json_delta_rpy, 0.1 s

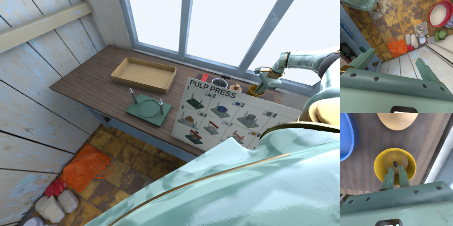R 323 -737 34, -1 2 -100, 85 -52 -1, 14. L 326 553 330, 0 0 -100, 0 100 0, 110. Base. Head -28 58. Camera 153 -33 556, 47 -25 -85, -47 -88 0

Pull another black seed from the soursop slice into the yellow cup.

{"right": {"position": {"x": 0.6, "y": 3.1, "z": 13.0}}}
